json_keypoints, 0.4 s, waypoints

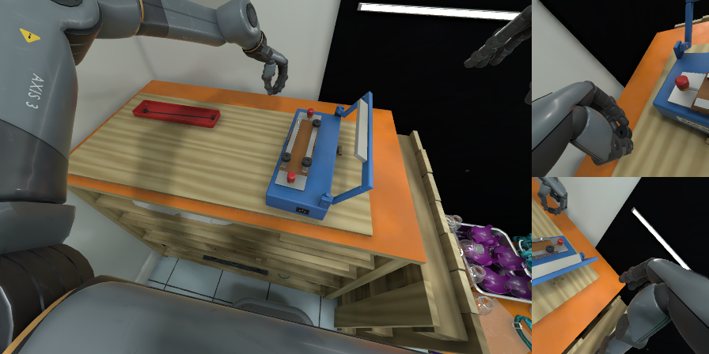R 522 -303 320, 0 0 -100, 97 26 0, 96, tips 17 -13 122, 29 106 123, 6 107 125, -18 107 121. L 729 107 140, 0 0 -100, -82 57 0, 16, tips 17 -29 123, 25 -62 124, 6 -62 124, -13 -42 57. Base. Camera 123 14 481, 59 12 -80, 19 -98 0
{"right": {"points": [522.5, -302.9, 440.2, 466.2, -318.3, 320.4, 578.2, -288.3, 320.0], "thumb": [16.9, -12.8, 121.9], "index": [29.1, 106.0, 123.5], "middle": [5.6, 107.0, 124.6], "ring": [-18.0, 106.9, 121.1]}, "left": {"points": [728.5, 107.1, 260.4, 713.9, 117.4, 140.4, 743.7, 96.5, 140.5], "thumb": [16.9, -29.1, 123.1], "index": [24.8, -61.7, 124.3], "middle": [5.6, -62.4, 124.2], "ring": [-13.4, -41.7, 57.4]}, "base": [0.0, 0.0, 0.000]}

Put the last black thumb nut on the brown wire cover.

{"right": {"points": [522.6, -302.7, 440.2, 466.3, -318.1, 320.4, 578.4, -288.1, 320.0], "thumb": [16.8, -12.7, 121.9], "index": [29.1, 105.9, 123.5], "ring": [-18.0, 106.8, 121.1]}, "left": {"points": [719.2, 110.7, 262.4, 716.4, 108.5, 142.0, 734.0, 95.5, 143.8], "thumb": [18.0, -40.1, 120.3], "index": [24.8, -56.2, 122.5], "middle": [5.6, -58.3, 122.8], "ring": [-13.2, -41.2, 57.6]}}
